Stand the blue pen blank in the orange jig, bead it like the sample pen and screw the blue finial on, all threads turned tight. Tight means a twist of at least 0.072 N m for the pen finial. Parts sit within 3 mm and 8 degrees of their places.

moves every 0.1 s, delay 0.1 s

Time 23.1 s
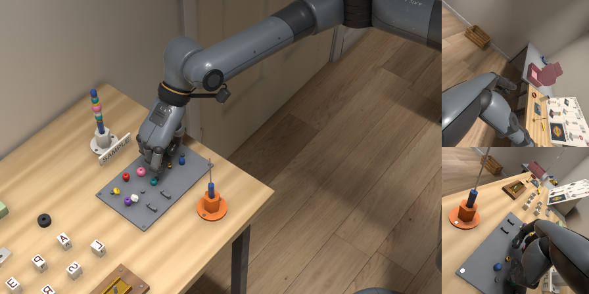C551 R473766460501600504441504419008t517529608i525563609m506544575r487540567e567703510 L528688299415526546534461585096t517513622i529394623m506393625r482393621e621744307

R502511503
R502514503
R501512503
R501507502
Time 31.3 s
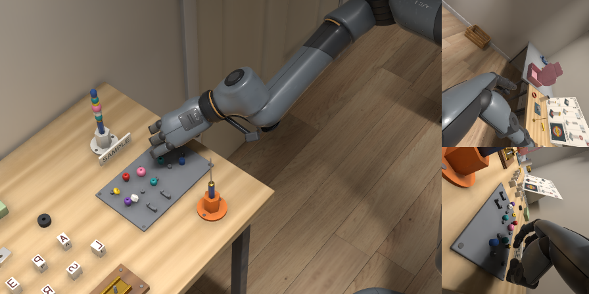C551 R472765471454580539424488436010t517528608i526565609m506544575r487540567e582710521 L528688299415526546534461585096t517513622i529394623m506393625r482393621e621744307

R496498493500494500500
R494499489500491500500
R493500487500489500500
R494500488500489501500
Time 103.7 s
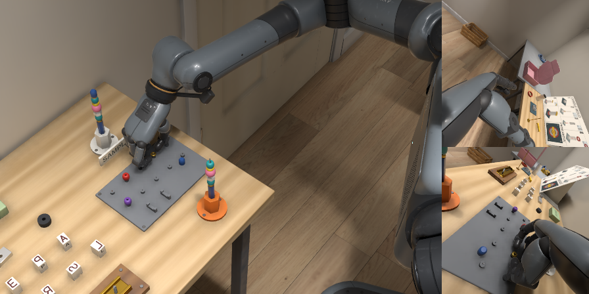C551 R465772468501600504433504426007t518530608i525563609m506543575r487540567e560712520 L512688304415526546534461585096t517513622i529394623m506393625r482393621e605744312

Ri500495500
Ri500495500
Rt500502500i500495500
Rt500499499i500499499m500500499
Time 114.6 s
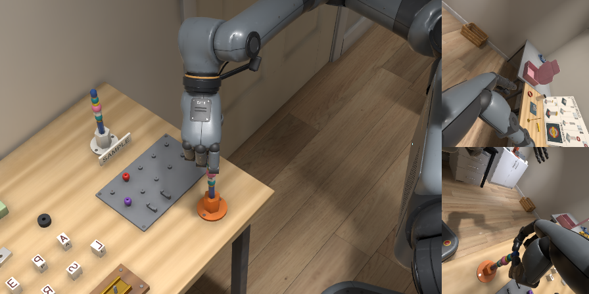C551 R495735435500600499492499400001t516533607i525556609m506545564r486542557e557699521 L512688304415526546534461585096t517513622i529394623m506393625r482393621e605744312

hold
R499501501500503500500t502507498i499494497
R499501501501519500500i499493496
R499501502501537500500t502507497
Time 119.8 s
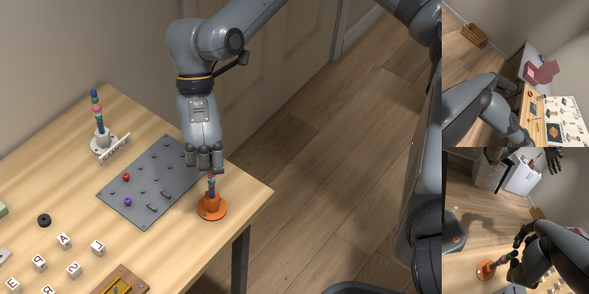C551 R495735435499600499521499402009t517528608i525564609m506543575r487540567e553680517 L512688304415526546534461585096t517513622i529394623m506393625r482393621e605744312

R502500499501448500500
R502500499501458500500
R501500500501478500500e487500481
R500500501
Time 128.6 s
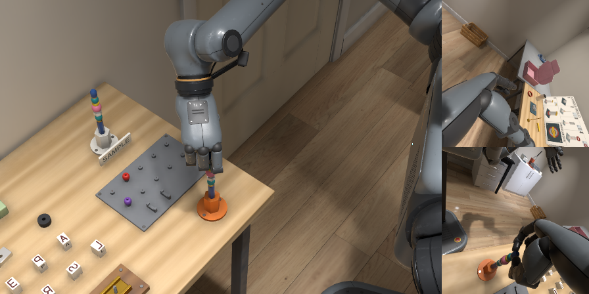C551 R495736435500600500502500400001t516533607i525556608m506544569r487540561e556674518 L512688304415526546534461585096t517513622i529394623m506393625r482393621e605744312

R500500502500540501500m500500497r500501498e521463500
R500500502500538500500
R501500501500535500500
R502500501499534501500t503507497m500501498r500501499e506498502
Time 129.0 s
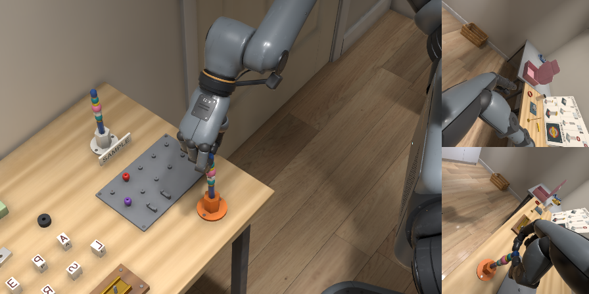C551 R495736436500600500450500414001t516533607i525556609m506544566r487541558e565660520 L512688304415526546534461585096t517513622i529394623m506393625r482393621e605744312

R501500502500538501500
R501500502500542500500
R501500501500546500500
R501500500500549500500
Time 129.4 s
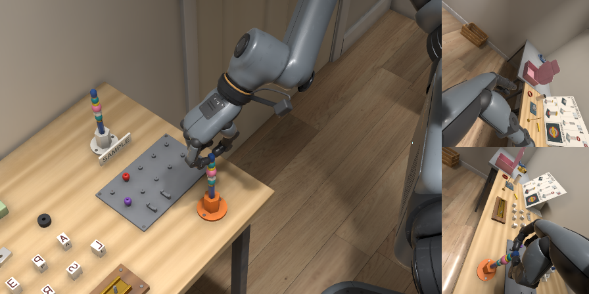C551 R496736437501600500409501459002t517533607i525557609m506545563r487542557e565660520 L512688304415526546534461585096t517513622i529394623m506393625r482393621e605744312

R501500500500551500500e472494473
R502500500501551500500
R502500500501551500500e470491460
R502500500501551500500
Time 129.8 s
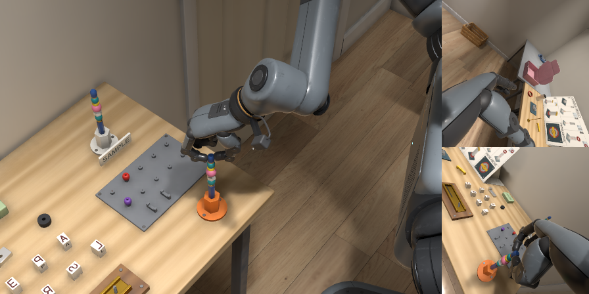C551 R496736437501600499405501531001t517533607i525557609m506545563r487542557e555659510 L512688304415526546534461585096t517513622i529394623m506393625r482393621e605744312

R503500499501552499500
R503500499501552499500e477500461
R503500498501551499500e485489457
R502500498500550498500e494475449
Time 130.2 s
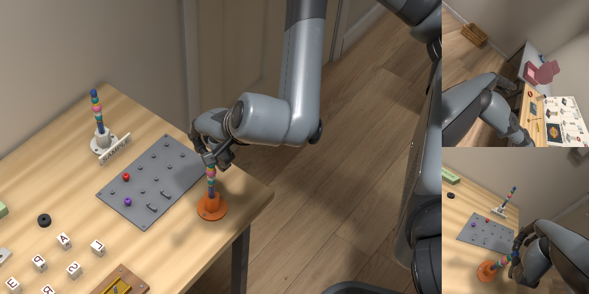C551 R497736437501600499445501583001t517533607i525556609m506545563r487542557e544658494 L512688304415526546534461585096t517513622i529394623m506393625r482393621e605744312

R502500498500538499500e500475458
R501499498500518499500
R501499500500505499500
Rt502505498i500494497r500501499
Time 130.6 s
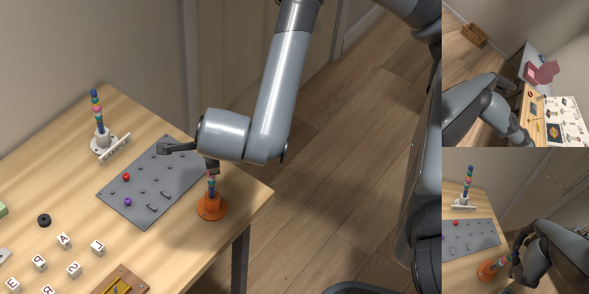C551 R497736436501600499503501600001t517533607i525556609m506545563r487542557e543650479 L512689303415526546534460585096t517513622i529394623m506393625r482393621e605744312

Rt502502499i500497498
Rm500500501r500500501
Rt501501500i500499499r500500501e502497498
R500499500t499501500i500500501m500500499
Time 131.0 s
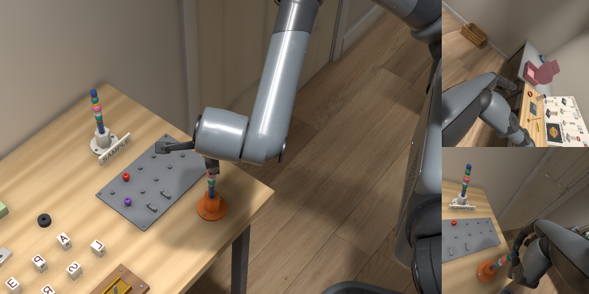C551 R497736437502600499504500600002t517532607i525556609m506545564r486543556e543650478 L512688304415526546534461585096t517513622i529394623m506393625r482393621e605744312

Rt499500500i500501500m500500499e503494496
Rt500499500i500502500
R500500501500487500500t500498499i500502499e507490501
R499500501500466500500t500496500i500503500
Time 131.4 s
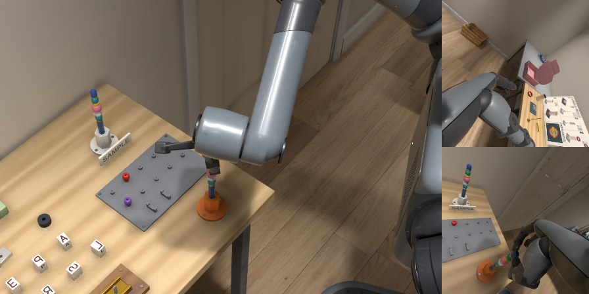C551 R497736437502600499504501600004t516531607i525558609m506545563r486543557e544648477 L512688304415526546534461585096t517513622i529394623m506393625r482393621e605744312

R499500502500453500500t500496500i500503500
R499500502499450500500t500499500i500504500m500499505r500498504
R499500502499449500500i500503500m500498507r500499505
R499500501499449501500t501501500m500499508r500499505
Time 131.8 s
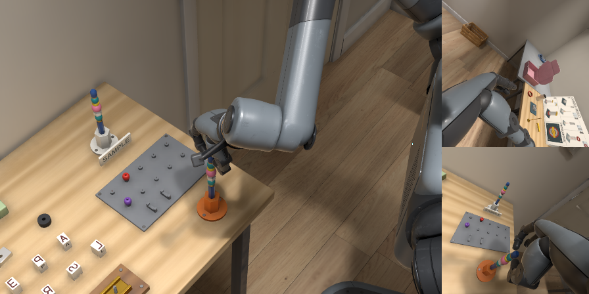C551 R497736437502600500447501585009t517528607i525562609m506545564r487542558e549645486 L512688304415526546534461585096t517513622i529394623m506393625r482393621e605744312

R499500500499448501500i500501500m500500506r500499505
R499501500500448500500m500500504r500499504e525509543
R498500500500449500500m500500503r500499503
R498500499499449500500e525511534
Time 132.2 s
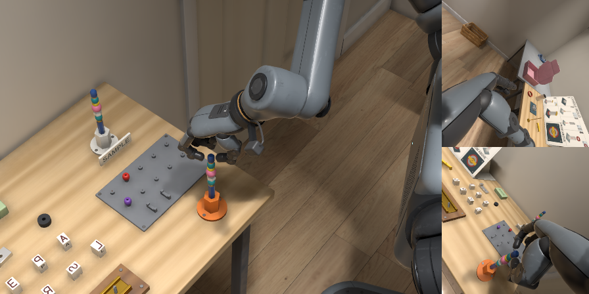C551 R496736437502600501403501525008t517529607i525564609m506544573r487541565e558647504 L512688304415526546534461585096t517513622i529394623m506393625r482393621e605744312

R498500500499451501500
R499500500499456501500e516501513
R499500500499460500500
R499499499499465500500
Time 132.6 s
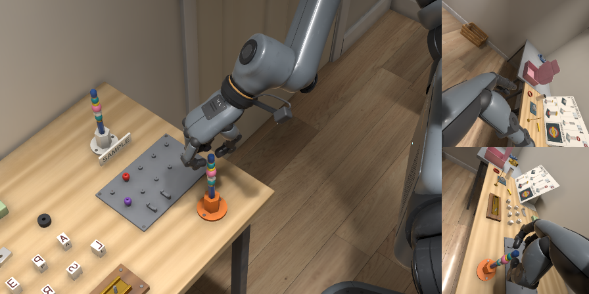C551 R496736437500600501410501456008t517529607i526564609m506543575r487540566e567650514 L512688304415526546534461585096t517513622i529394623m506393625r482393621e605744312

R498499499499470500500e498502500
R498499499500473500500e493524513
R499501500500470500500e488543521
R500501500500465500500e484555520
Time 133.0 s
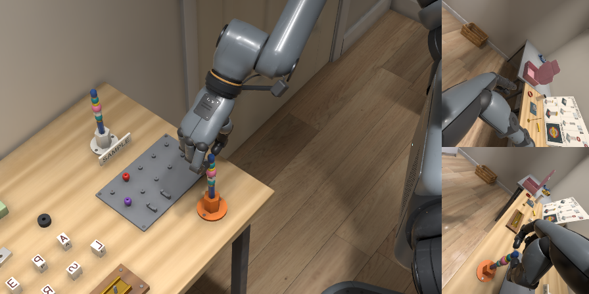C551 R495735436500600500440500420008t517529607i526564609m506543575r487540566e566651515 L512689304415526546534460585096t517513622i529394623m506393625r482393621e605744312

R501500499500460500500e479556511
R501500498500455500500
R501500498500451500500
R501500497501449499500
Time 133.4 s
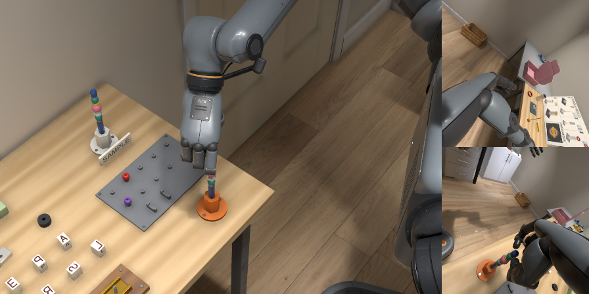C551 R495735436499600499493499400008t517529607i526564609m506543575r487540566e558673520 L512688304415526546534461585096t517513622i529394623m506393625r482393621e605744312

R501500498501448499500e466518468
R501501498501448500500
R502501499501451500500e472507463
R502500499501468500500
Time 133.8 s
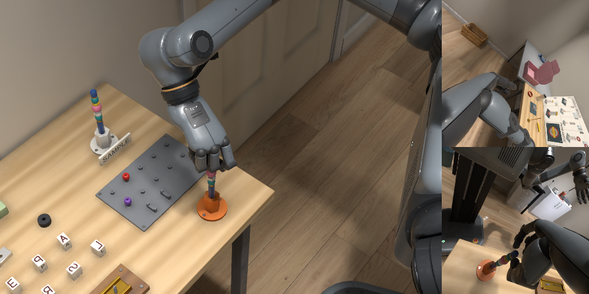C551 R495735435499600498563499422008t517529607i526564609m506543575r487540566e545682508 L512688304415526546534461585096t517513622i529394623m506393625r482393621e605744312

R500500500502487500500
R500500501
R500500501501500500500
hold
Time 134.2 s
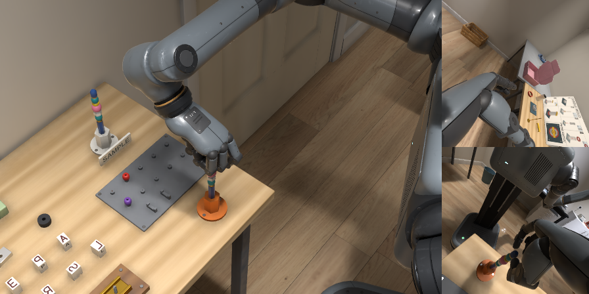C551 R496735435500600498583499444008t517529607i526564609m506543575r487540566e540682502 L512688304415526546534461585096t517513622i529394623m506393625r482393621e605744312

hold
R500500501500502500500t500504501i500495500
R500500501500503500500
R500500501500503500500i500495500
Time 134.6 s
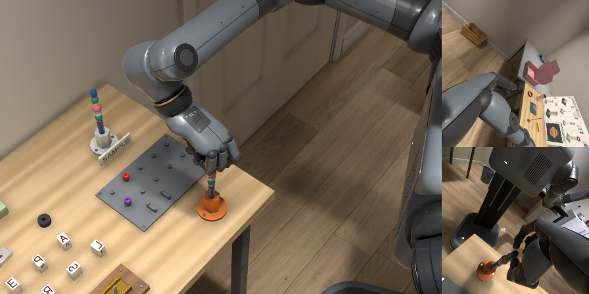C551 R496735435500600498582499442005t517531608i525561609m506543575r487540566e541682502 L512688304415526546534461585096t517513622i529394623m506393625r482393621e605744312

Rt500503500i500495500
Ri500497500
R500501500500503500500t500500499i500499499
R500501500500519500500t501502497i500497497m500500498r500500498
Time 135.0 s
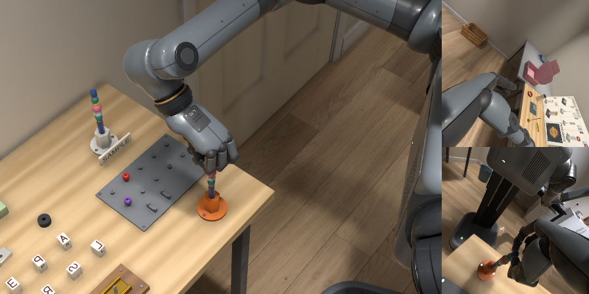C551 R496735435500600498580499440001t517533608i525558610m506543575r487540566e541682502 L512688304415526546534461585096t517513622i529394623m506393625r482393621e605744312

R499501500500536500500t501506496i500494496m500500497r500500497e519493526
R499500501500546500500m500500497r500500497
R499500502500550500500t501507498i499493498m500500497r500500497e531484532
R499500502500552500500m500500497r500500497
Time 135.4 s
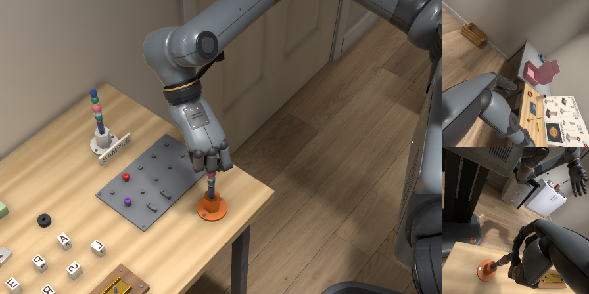C551 R495736435500600499547500412001t517533606i525557608m506544572r487540564e548680511 L512688304415526546534461585096t517513622i529394623m506393625r482393621e605744312

R499500502499551501500m500500497r500500497e533475523
R499501502499546501500m500500497r500500497
R500501502499542501500e524465505
R500501502500539500500i500494496m500500497r500501498
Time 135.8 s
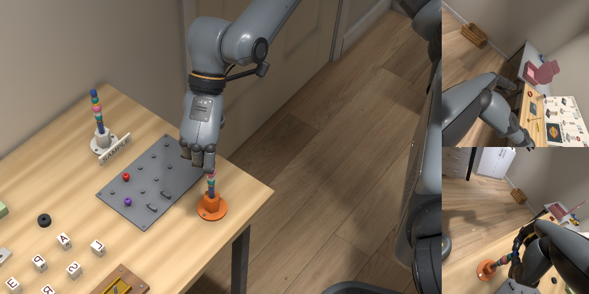C551 R495736436500600500469500405000t517533607i525556609m506544568r487540559e560670521 L512688304415526546534461585096t517513622i529394623m506393625r482393621e605744312

R500500502500536500500
R501500501500535500500
R502501501500537501500m500501498r500501499e503509507
R502500501500542501500
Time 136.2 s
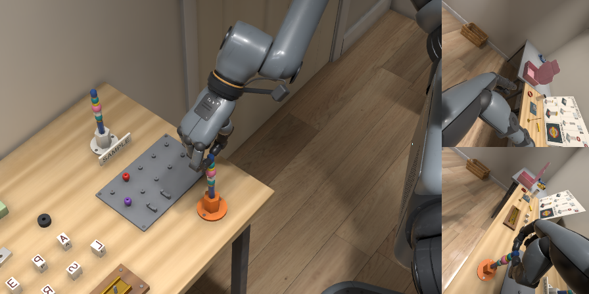C551 R495736437501600500429501429001t517533607i525557608m506544565r487541558e566659520 L512688304415526546534460585096t517513622i529394623m506393625r482393621e605744312

R500500502499547501500
R500500501500550500500
R501500501500551500500
R502500500501552500500e469492468
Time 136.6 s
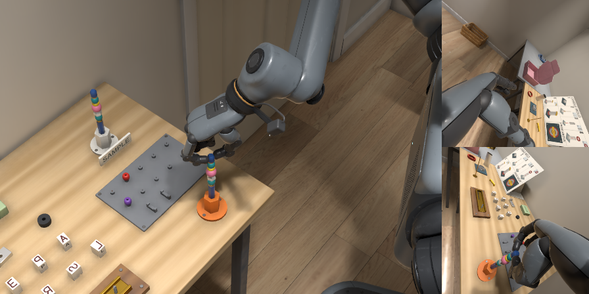C551 R496736437501600500401501488001t517533607i525557608m506545564r487542557e562664519 L512688304415526546534461585096t517513622i529394623m506393625r482393621e605744312

R502500501501552500500
R502500500501551500500e470490458
R502500500501551499500e474489456
R502500499501552499500
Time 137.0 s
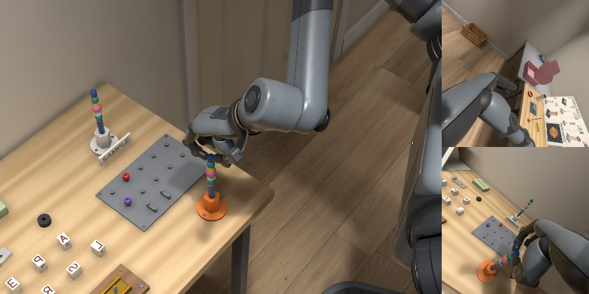C551 R496736437500600499425501567001t517533607i525557608m506545564r487542557e549661505 L512688304415526546534461585096t517513622i529394623m506393625r482393621e605744312

R503500498501552499500e482494458
R503500498500551498500e491478452
R502500498500543498500e499472454
R502500498500524499500
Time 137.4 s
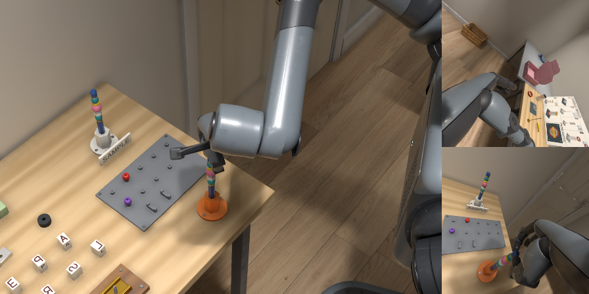C551 R497736437501600499491501600001t516533607i525557608m506545564r487542557e542656486 L512688304415526546534461585096t517513622i529394623m506393625r482393621e605744312

hold
R500500501
R500500501500500500500
hold
